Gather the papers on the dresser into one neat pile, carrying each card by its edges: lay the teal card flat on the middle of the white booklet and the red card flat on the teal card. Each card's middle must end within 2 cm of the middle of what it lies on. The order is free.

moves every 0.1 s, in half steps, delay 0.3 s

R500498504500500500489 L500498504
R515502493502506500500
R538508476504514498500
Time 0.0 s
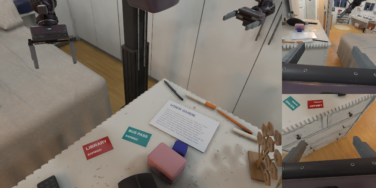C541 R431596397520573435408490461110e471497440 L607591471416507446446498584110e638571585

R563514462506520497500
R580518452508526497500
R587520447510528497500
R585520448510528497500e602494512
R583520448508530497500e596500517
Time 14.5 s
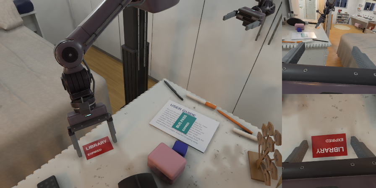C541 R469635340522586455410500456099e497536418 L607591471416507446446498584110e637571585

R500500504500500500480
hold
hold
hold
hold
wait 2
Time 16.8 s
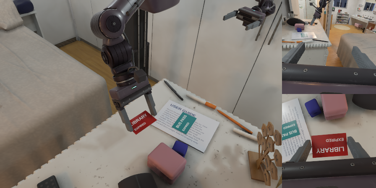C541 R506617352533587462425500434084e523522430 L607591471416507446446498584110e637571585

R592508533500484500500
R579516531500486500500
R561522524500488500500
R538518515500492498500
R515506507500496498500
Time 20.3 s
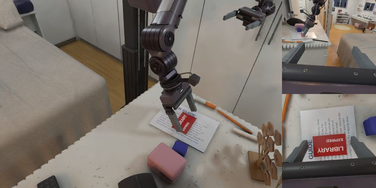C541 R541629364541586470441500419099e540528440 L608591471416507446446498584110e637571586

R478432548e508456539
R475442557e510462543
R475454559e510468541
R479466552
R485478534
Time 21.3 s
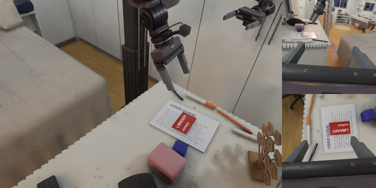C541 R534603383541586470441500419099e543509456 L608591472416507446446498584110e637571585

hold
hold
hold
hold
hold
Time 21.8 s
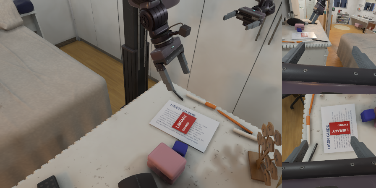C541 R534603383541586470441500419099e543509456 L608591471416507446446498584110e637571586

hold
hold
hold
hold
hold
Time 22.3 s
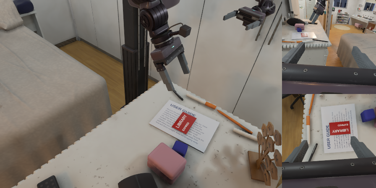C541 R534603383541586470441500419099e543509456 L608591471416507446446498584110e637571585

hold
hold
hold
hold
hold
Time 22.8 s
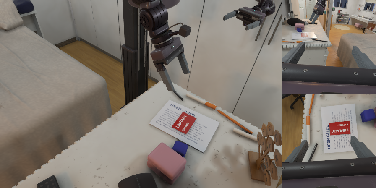C541 R534603383541586470441500419099e543509456 L608591471416507446446498584110e637571585

done
